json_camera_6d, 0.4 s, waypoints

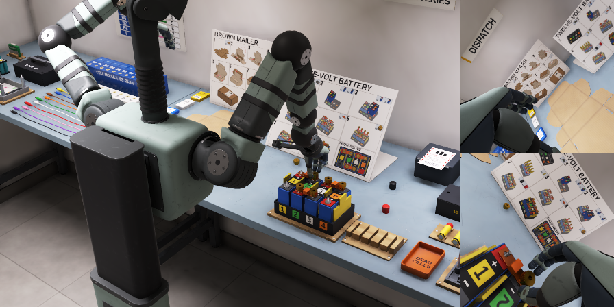R 244 53 1804, 5 86 50, 51 -46 73, 25, tips 13 20 104, 20 58 105, 6 58 105, -9 34 55. L -218 -325 1968, 6 87 50, -63 42 -66, 81, tips 13 10 103, 18 -89 104, 3 -89 105, -11 -90 102. Base. Camera 1087, -6 -87 -50
{"right": {"position": [0.244, 0.053, 1.804], "rotation": [-0.855, -0.221, 0.469, 0.515, -0.457, 0.725], "gripper": 0.025, "thumb": [0.013, 0.020, 0.104], "index": [0.020, 0.058, 0.105], "middle": [0.006, 0.058, 0.105], "ring": [-0.009, 0.034, 0.055]}, "left": {"position": [-0.218, -0.325, 1.968], "rotation": [0.775, 0.275, -0.569, -0.629, 0.416, -0.656], "gripper": 0.081, "thumb": [0.013, 0.010, 0.103], "index": [0.018, -0.089, 0.104], "middle": [0.003, -0.089, 0.105], "ring": [-0.011, -0.090, 0.102]}, "base": [0.000, 0.000, 0.000]}

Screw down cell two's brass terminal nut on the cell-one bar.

{"right": {"position": [0.246, 0.054, 1.804], "rotation": [-0.963, 0.179, -0.200, -0.262, -0.473, 0.841], "gripper": 0.025, "thumb": [0.013, 0.021, 0.104], "index": [0.020, 0.058, 0.105], "middle": [0.006, 0.059, 0.105], "ring": [-0.009, 0.034, 0.055]}, "left": {"position": [-0.217, -0.325, 1.967], "rotation": [0.775, 0.276, -0.568, -0.629, 0.416, -0.657], "gripper": 0.081, "thumb": [0.013, 0.010, 0.103], "index": [0.018, -0.089, 0.104], "middle": [0.003, -0.089, 0.105], "ring": [-0.011, -0.090, 0.102]}, "base": [0.000, 0.000, 0.000]}
